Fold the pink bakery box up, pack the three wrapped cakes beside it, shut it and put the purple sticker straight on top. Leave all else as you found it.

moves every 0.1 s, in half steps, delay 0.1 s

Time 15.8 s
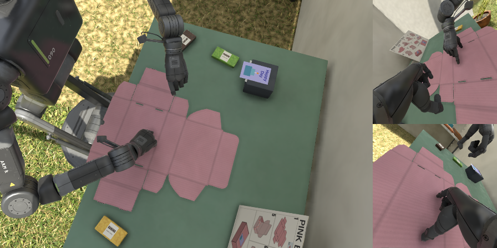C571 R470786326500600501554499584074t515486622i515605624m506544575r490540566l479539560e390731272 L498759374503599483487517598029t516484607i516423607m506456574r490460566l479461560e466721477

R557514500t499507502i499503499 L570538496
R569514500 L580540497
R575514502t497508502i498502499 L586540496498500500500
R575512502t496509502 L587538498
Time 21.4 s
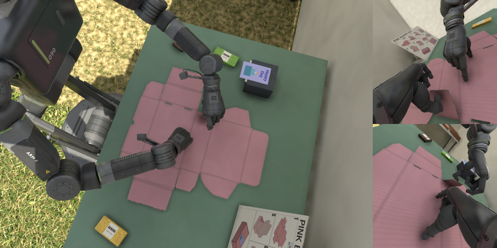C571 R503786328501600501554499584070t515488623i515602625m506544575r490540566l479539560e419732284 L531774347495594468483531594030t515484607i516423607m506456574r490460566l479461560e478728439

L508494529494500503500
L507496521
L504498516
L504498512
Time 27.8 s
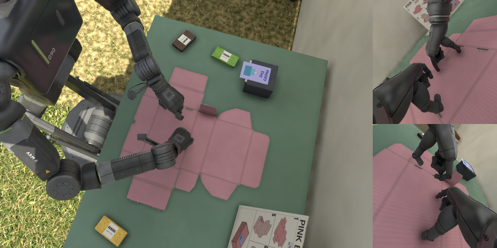C571 R504786328502600501554499584070t516487622i516602625m506544575r490540566l479539560e419732284 L498778355506600495425508566029t516483607i516423607m506456574r490460566l479461560e452744448

Rt500505501
L494494503
Ri502490502 L481484507
L467478511
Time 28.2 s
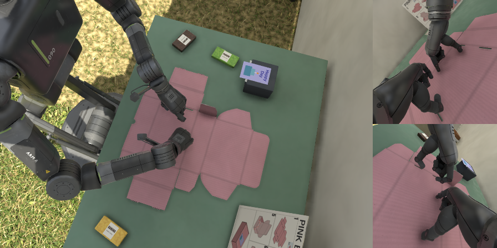C571 R504786328501600501554499584070t516488622i516601625m506544575r490540566l479539560e419732284 L499779354507600495425508566029t516483607i516423607m506456574r490460566l479461560e453744447

Ri502491502 L461480512
Rt500505501 L459488512502506502500
L461496512503512504500e501496520
Ri502490503 L465502511505514505500e507492519
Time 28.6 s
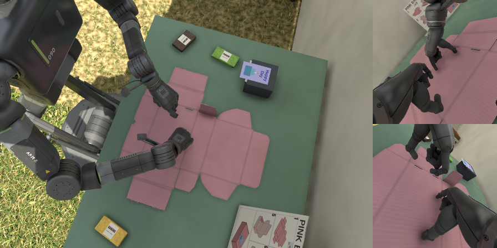C571 R504786328501600501554499584070t516488622i515602625m506544575r490540566l479539560e419732284 L491775357506600495426508567029t516483607i516423607m506456574r490460566l479461560e450745450

L473506508505514507500
Ri502490502 L484516504507516507500
L492530503507516505500
Ri502492502 L498538500505510503500
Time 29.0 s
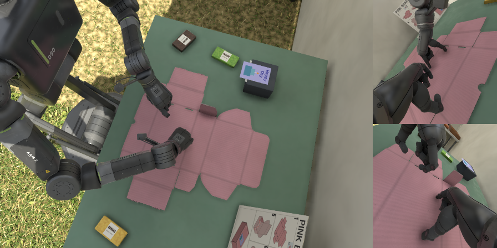C571 R503786328501600501554499584069t516488622i515601625m506544575r490540566l479539560e419732284 L484777359502600499434502575029t516483607i516423607m506456574r490460566l479461560e451743453

L504544499
L506544499
L504540499
L504530499
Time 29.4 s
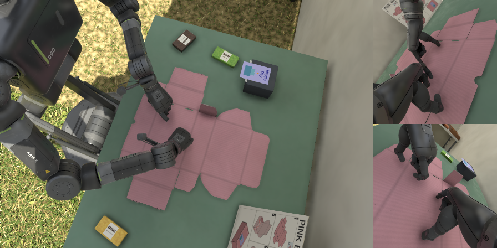C571 R503786328501600501554499584069t516488622i515602625m506544575r490540566l479539560e419732284 L484786359500600501437500578029t516483607i516423607m506456574r490460566l479461560e451743454

R492518499 L504524499
R492498499 L502514500
R492478499
R498476498t501500501i502494501
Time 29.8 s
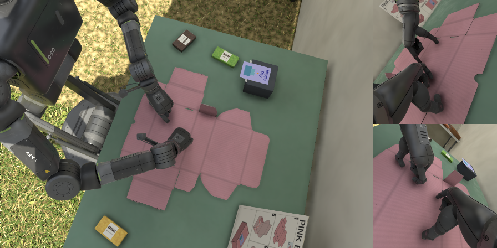C571 R503786328500600500554499584066t515491623i516599626m506544575r490540566l479539560e419732284 L485790359501600500437500578029t516483607i516423607m506456574r490460566l479461560e450744454

Rt500496500i500506498
Ri498511497 Li499500501
Ri498511497
hold
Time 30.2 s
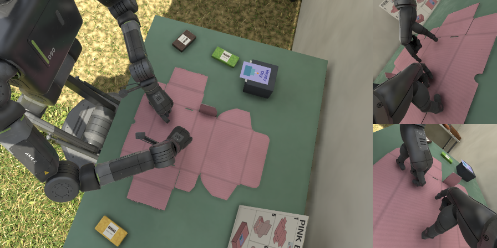C571 R502783328500600500554500584068t516489623i517600625m506544575r490540566l479539560e419732283 L485790359500600501437500578029t516483607i516423607m506456574r490460566l479461560e450744453

hold
R502498500
R504498499 Li499499501
hold
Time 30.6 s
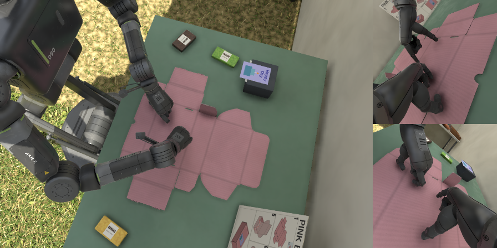C571 R502783327500600500554500584071t516488623i515605624m506544575r490540566l479539560e419732282 L485790359501600500437500578029t516483607i516423607m506456574r490460566l479461560e450744453

hold
Lt501501501
hold
L500508502i500498502
L500480502
R500500502 L500442500
R505498509 L500414498i500500499
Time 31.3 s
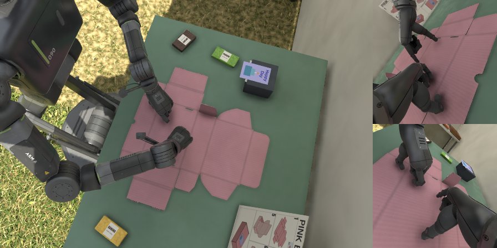C571 R503783327500600500554500584071t516488623i515605624m506544575r490540566l479539560e419732283 L485789359500600501437499578030t516484607i516422609m506456574r490460566l479461560e450744454

R511498521 L494410501t499499499
R514498526 L474426504498496498500i500501499
R514498526 L456446502495490497500
R514498526 L432472504495484497500e461516497
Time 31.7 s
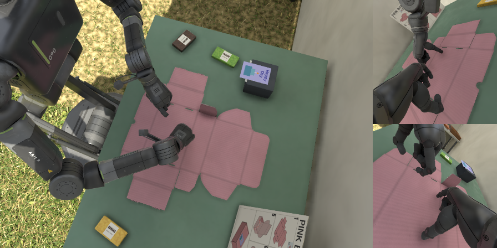C571 R505783331500600500554500584071t516488623i515605624m506544575r490540566l479539560e421732285 L483771359501600500436501577029t516484607i516422608m506456574r490460566l479461560e453743453

R514500524 L416492504495482495500
R508510517 L430522504495486495500
R503522508 L456548502495490497500
R500528500 L480542501
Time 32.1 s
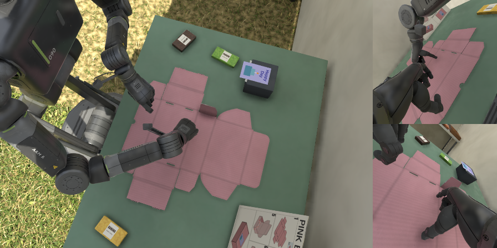C571 R508784336500600500554500584071t516488623i515605624m506544575r490540566l479539560e425732288 L468770359505600496428506569029t516483607i516422608m506456574r490460566l479461560e442746453

R500528500 L492518499
R498522500t499500500 L500502500
hold
Rt499502501
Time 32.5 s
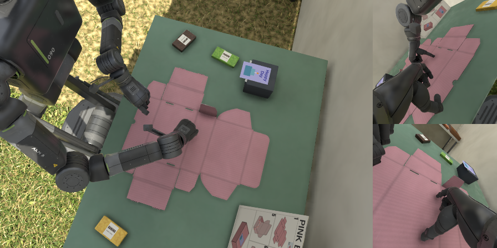C571 R508786336501600501554499584073t516486622i516605624m506544575r490540566l479539560e425733290 L465775359505600495427507568029t516483607i516422608m506456574r490460566l479461560e438747455

Rt499503501
Ri500502499
Rt499504501 L504500499
hold
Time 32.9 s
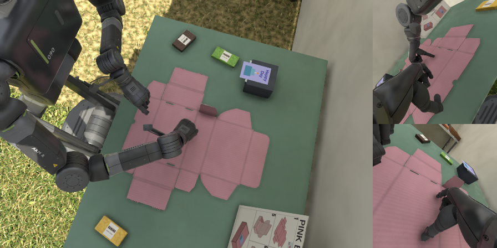C571 R508786336501600501554499584073t516486622i515604624m506544575r490540566l479539560e425733290 L465775359505600495427507568029t516483607i516422608m506456574r490460566l479461560e438747455

L506502499
Rt499504501
Rt498504502i500499500 L506500499
Ri500498501
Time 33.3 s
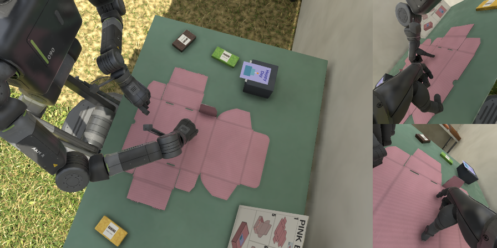C571 R508786336501600501554499584073t516487622i515605623m506544575r490540566l479539560e425733290 L466775359505600495427507568029t516483607i516422608m506456574r490460566l479461560e438747455

Ri500496501
Rt498505502i500495502 L502500500
Ri500494502 L502530500
Rt498506502i500493502 L500570502
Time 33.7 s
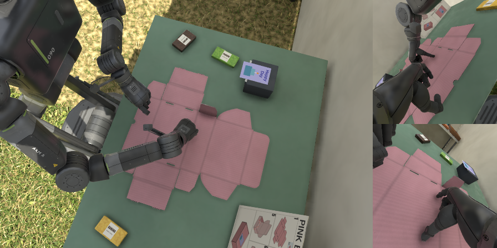C571 R508786336501600501554499584073t515486622i515604624m506544575r490540566l479539560e425733290 L466776359505600495427507568029t516483607i516422608m506456574r490460566l479461560e438747455

Ri500492502 L501576504
Rt498507502i500491502 L502554502
Rt498508502 L506530499
Ri500490503 L510514497
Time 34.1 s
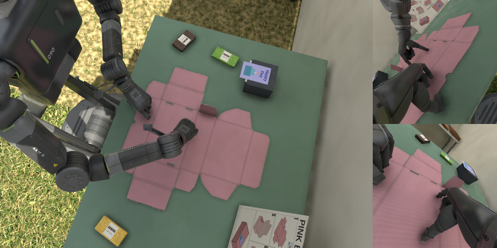C571 R508786336501600501554498584073t515485622i515603624m506544575r490540566l479539560e425733290 L466789360505600496427507568029t516483607i516422608m506456574r490460566l479461560e435747457

Rt499509502i501489503 L513504494
Rt499510503i501488503 L516502496e516498496
L518502496
Rt499511503 L518502496
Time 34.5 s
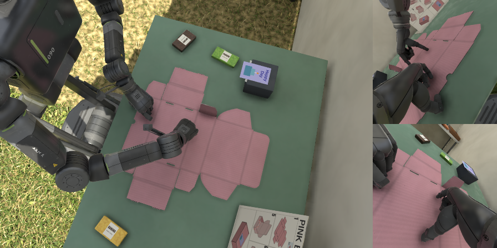C571 R508786336501600501554498584073t515485622i515603625m506544575r490540566l479539560e425733290 L467790359505600495427507568030t516484607i516423608m506456574r490460566l479461560e436747456

L516502496
Rt499511503
Rt500511503 L512500498500500500500
L512496498502500502500t498497499
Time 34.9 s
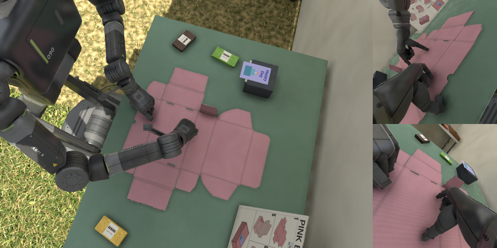C571 R508786336501600501554498584072t514486622i514602625m506544575r490540566l479539560e425733290 L468790359505600496427506568031t517485607i516423608m506456574r490460566l479461560e437747456

Rt500512503 L510494499
Ri502489502 L510492497
Rt501512504 L508490497t497496498
L510490497
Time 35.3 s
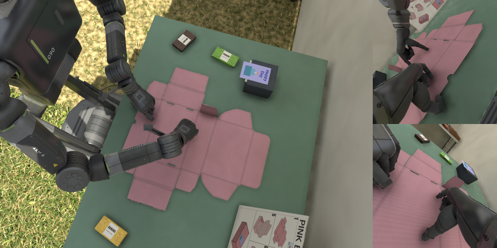C571 R508786336501600501554498584072t514487622i514603624m506544575r490540566l479539560e425733290 L469789359504600497427505568031t517486608i516423608m506456574r490460566l479461560e438747455

R494522497498500502500i503489503 L510490497t497495498
L512488496
Rt502512503 L512486496t497495497
L512484496
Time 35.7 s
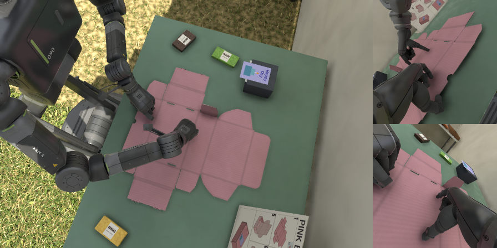C571 R508786336502600501555498584071t514487623i515603624m506544575r490540566l479539560e424733290 L469788359504600497427505568030t517485608i516423608m506456574r490460566l479461560e438747455

Rt502512504 L514482496t496495497
L515480494t496495497
Rt503512504i503489503 L517478494
L519476493t497496497
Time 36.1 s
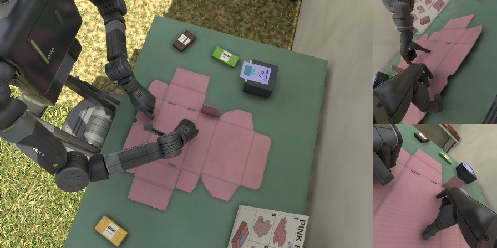C571 R509786336502600501555498584069t513489623i515602625m506544575r490540566l479539560e425733290 L470785358504600497427505568029t515483607i516423608m506456574r490460566l479461560e439747455

L513480494t501501500
Rt504511503 L512480496t503504502
L516478496498500498500
Rt504510503 L520474495495500497500
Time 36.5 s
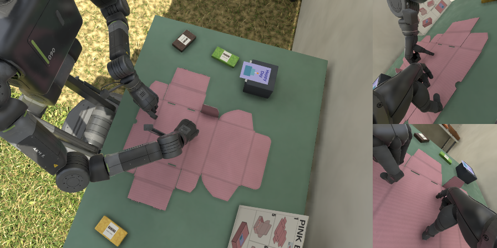C571 R509786336502600501555499584070t514489623i516602625m506544575r490540566l479539560e425733290 L473781357504600496427506568028t515482606i516423608m506456574r490460566l479461560e442746453

L525472492495500497500
L533472489
Rt504510503 L540476486
Rt505510503 L544482486500500498500
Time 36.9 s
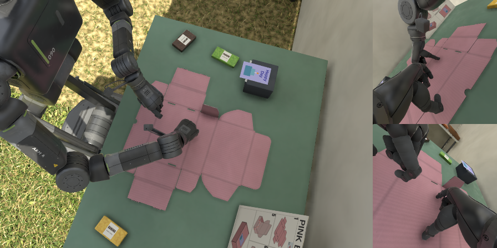C571 R509786336502600501555498584070t514488623i516602625m506544575r490540566l479539560e425733290 L479775355506600494427509568029t516483607i516423608m506456574r490460566l479461560e445746452

L535488491
L516494496
hold
hold
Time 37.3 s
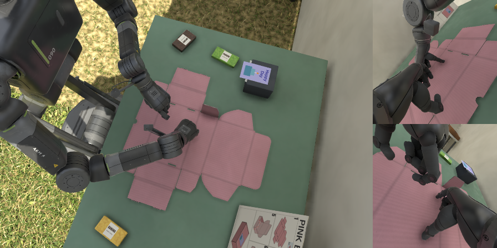C571 R509786336502600501554498584070t515488623i516602625m506544575r490540566l479539560e425733290 L484773354507600494427509568029t516483607i516423608m506456574r490460566l479461560e449745449

hold
Rt505509502i502489502
L498500500
L496500501
Ri501489503
Rt505510503
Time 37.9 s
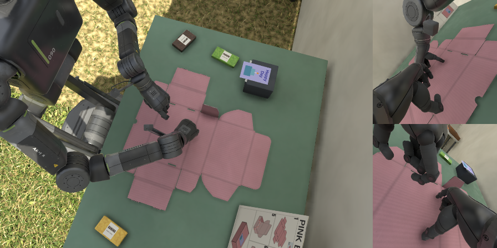C571 R509786336502600501554498584070t515487623i516602625m506544575r490540566l479539560e425733290 L484773354507600494427510568029t516483607i516423608m506456574r490460566l479461560e449745449

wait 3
Ri502490502
Rt506510503
hold
hold
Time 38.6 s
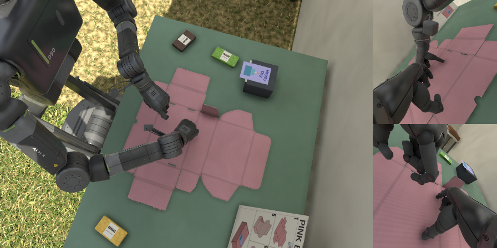C571 R509786336502600501554498584070t515488623i515602625m506544575r490540566l479539560e425733290 L484773354507600494427510568029t516483607i516423608m506456574r490460566l479461560e449745449

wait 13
Rt506509503
hold
hold
hold
hold
hold
Ri501490503
hold
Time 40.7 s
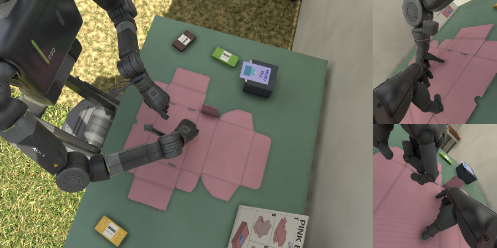C571 R509786336502600501554498584070t515488623i515601625m506544575r490540566l479539560e425733290 L484773354507600494427510568029t516483607i516423608m506456574r490460566l479461560e449745449

Ri501490502
hold
Ri501493501
R490520497i501495501
R480520503i501497501 L486498512497506496500
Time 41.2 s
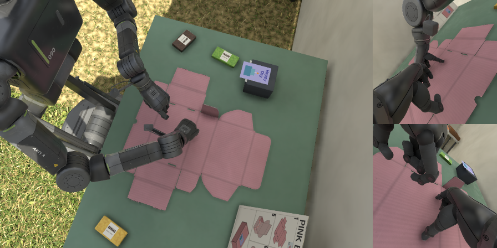C571 R509786336502600501554498584069t515488623i515599626m506544575r490540566l479539560e425733290 L484773354507600494427510568029t516483607i516423608m506456574r490460566l479461560e449745449

R466520515i501498500 L458496532496518488500e485488563
R447520528i502500500 L431494552493526481500e473480593
R435520539i503501500 L418494562493530479500
R429520544t507507502i503503499 L412496565493530479500
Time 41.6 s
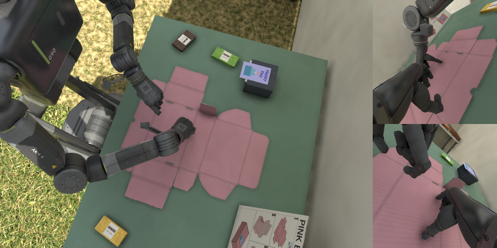C571 R505786339502600500554499584067t515489623i514598626m506544575r490540566l479539560e421734289 L476772360514598490436517575029t516483607i516423608m506456574r490460566l479461560e445743461

R426520547i503504499 L411500567493530479500
R426520547i503505499 L411508567493528481500
R428520545t507505502i503505499 L414518567493528481500
R435520539i503506498 L422526560493530481500
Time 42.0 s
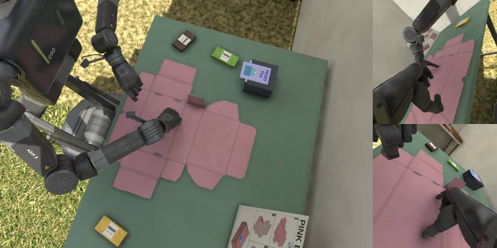C571 R492786348502600500554499584067t515490624i515601625m506544575r490540566l479539560e413738289 L457772374526594480457530585029t516483607i516423608m506456574r490460566l479461560e434733483

R443520536t508504502 L427532555493530481500e452438563
R459518524t509503501i502503499 L445526540496522484500e463456542
R475518512 L475514520497512492500
R488518502t509503501
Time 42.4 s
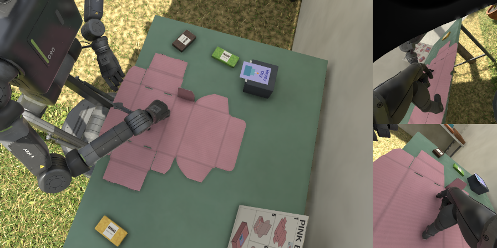C571 R482786355502600499554500584069t514490623i516604624m506544575r490540566l479539560e407741290 L442778385534589470480538590029t516483607i516423608m506456574r490460566l479461560e423721497

Ri501503499
Rt509503501i501503499
Rt508503501
Rt508502501
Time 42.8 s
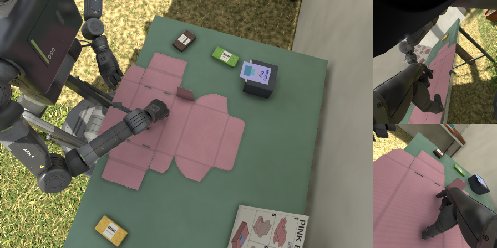C571 R481786355501600499554500584070t515489623i516605624m506544575r490540566l479539560e407741290 L441778386534589469482539590029t516483607i516423608m506456574r490460566l479461560e423720497

Ri500503499 L501498496
hold
Rt508501501
hold
Rt507501500
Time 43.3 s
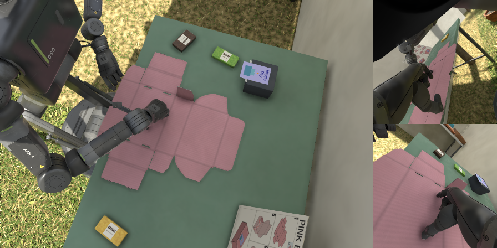C571 R481786356501600499554500584071t516489623i516607623m506544575r490540566l479539560e407741290 L441778385534589469482539590029t516483607i516423608m506456574r490460566l479461560e423721497

R492514499t507500500 L504502499
R492498499i500501499 L506524501502500500500
R493482493i500501500 L509548505502502500500
R491480463502504500500t506500500i500499500e479494477 L508556503
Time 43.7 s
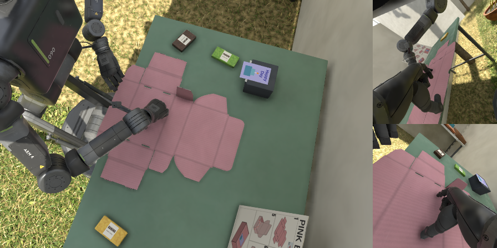C571 R480786356500600499554500584072t520489623i516607623m506544575r490540566l479539560e407741290 L442782386534589469482538591029t516483607i516423608m506456574r490460566l479461560e423721497

R489488437t496499500i499499501 L508550499
R491506451500504500500t493499500 L509534495
R497520480i500499501 L513520494
R502526498 L519508493
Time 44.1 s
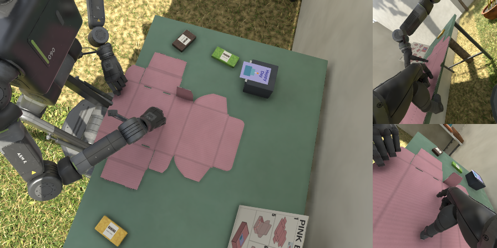C571 R478785347500600500556500583073t517488623i515607623m506544575r490540566l479539560e402739284 L444791386534589469483538591029t516483607i516423608m506456574r490460566l479461560e419725494

R504522501 L522502495
R502518500t499501500 L519496493
Rt498503501 L517492494
Rt498504502 L513486494
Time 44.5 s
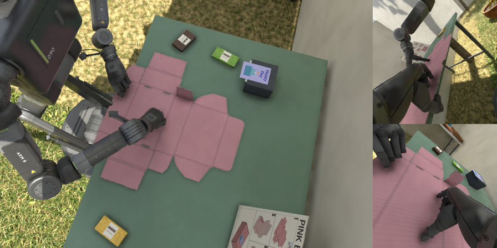C571 R479786347501600500556499583075t516484622i515604624m506544575r490540566l479539560e401739285 L447791385534589469482538591029t516484607i516423608m506456574r490460566l479461560e422726493

Rt498505502 L510476497500498500500
Rt498506502 L509464495500494502500
L513456492500488502500t498499499
Rt498507502i501502499 L521454489501482504500
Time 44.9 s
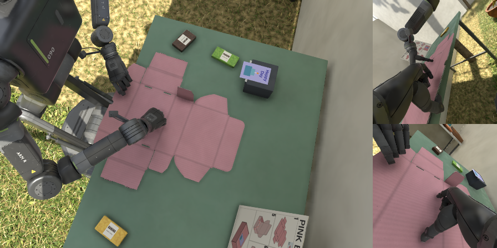C571 R479786347501600500556499583075t516485622i515605624m506544575r490540566l479539560e401739285 L449786384535589470479538590030t518485608i516423608m506456574r490460566l479461560e425725494

Rt497508502 L527454488499478508500t497498499
L528462486502480512500
R497520496500498502500t497509502 L528472486504484514500t497498499e529510488
Rt497509503i502503499 L527478488504486514500e530510486
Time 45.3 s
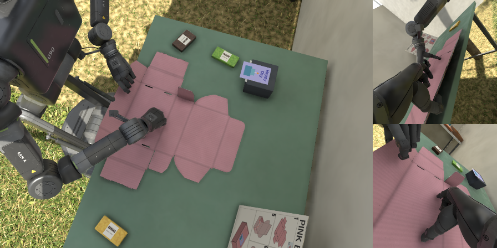C571 R479786347501600500557500582074t515485622i514604624m506544575r490540566l479539560e402739285 L453779383532591476464536586030t517485607i516423608m506456574r490460566l479461560e427726493

R497518496t497510503 L525480490504486514500t497497498
Rt497510503i503503499 L525482488506486515500
Rt497510503 L527484488506486515500
Rt497510503 L529486488506484517500
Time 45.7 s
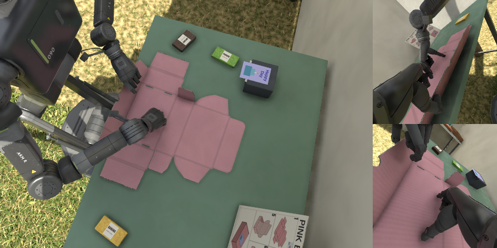C571 R479786347501600500557500582074t516486622i514605624m506544575r490540566l479539560e402739285 L458776382525595482452528583029t515483607i516423608m506456574r490460566l479461560e432728490

L531488488506484517500
Rt496510503i503502500 L528490486506486515500
Ri504502500 L529494488506486513500t499499499
L531496488506486513500t500499499
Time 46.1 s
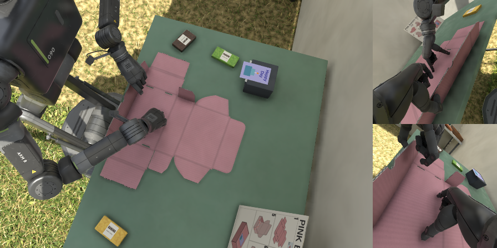C571 R479786347501600500557500582073t516487623i514607623m506544575r490540566l479539560e402739285 L462775380515598488440519578028t515483607i516423608m506456574r490460566l479461560e437732484

Rt496510502 L533498487506486513500
Ri503498501 L540502486506484511500
Rt498509502i502497501 L550506483505484509500t500500499
L550512483503490506500
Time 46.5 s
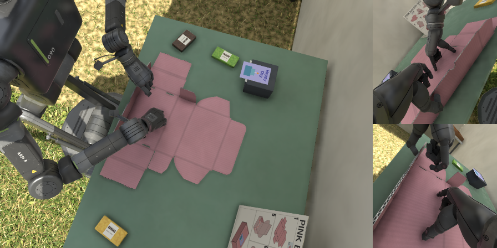C571 R479787347500600499557500582074t514488623i516609622m506544575r490540566l479539560e402739285 L469775378507599493430510571028t516483606i516423608m506456574r490460566l479461560e440735478

Ri502496502 L544518484
Rt499510503i502495502 L535518487
Ri501494503 L525516492
L518512496
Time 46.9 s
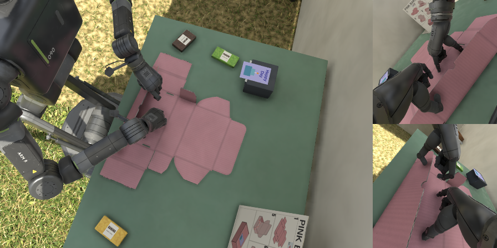C571 R479787347500600499557500582074t514488623i516609623m506544575r490540566l479539560e402739285 L477778375506600494428508569028t516483606i516423608m506456574r490460566l479461560e444737473

Ri501494502 L510508497e508498497
Ri501494502 L498496500t499501500
Ri501494502 L485486506
Rt500510503 L471480510
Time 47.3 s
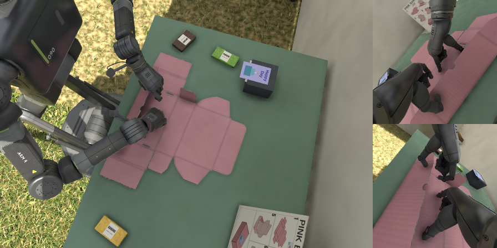C571 R479786347501600500557500582072t514488623i516606623m506544575r490540566l479539560e402739285 L477778375506600494428509569029t516483607i516423608m506456574r490460566l479461560e445737473

L463482513
L459490512502506502500
L459496508505512503500
L464502503507514505500
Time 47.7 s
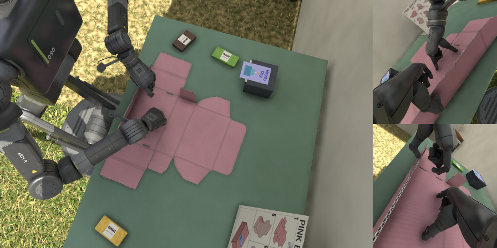C571 R479786347501600500556499583072t514487623i516605624m506544575r490540566l479539560e402739285 L469775378505600495430507571029t516484607i516423608m506456574r490460566l479461560e442736476

Ri500495501 L472506500507514505500
L481516497507516507500
L489528495507516507500
Rt501511503 L499538496505510503500
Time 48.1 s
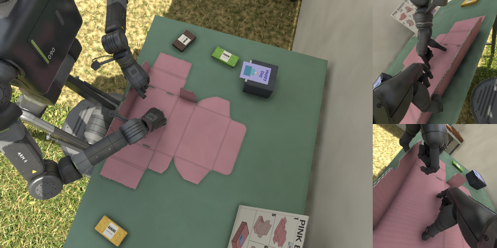C571 R479786347501600500556499583072t514487623i515605624m506544575r490540566l479539560e402739285 L463778378501600499439501579029t515484607i516423608m506456574r490460566l479461560e442736477

Ri501496501 L503544495500504502500
L504542497t501500500
Ri501497501 L504542497
L506534497
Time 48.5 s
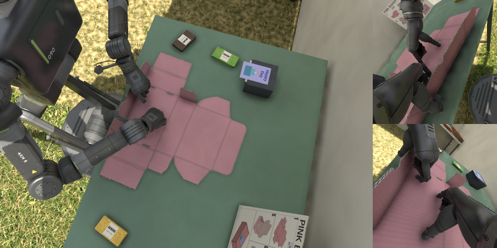C571 R479786347501600500556499583072t515487623i515605624m506544575r490540566l479539560e402739285 L463787378500600500441500581029t516484607i516423608m506456574r490460566l479461560e442736476

Ri501498500 L506526499
Rt501511503i501499500 Le504498499
hold
Ri501500500 L502508502
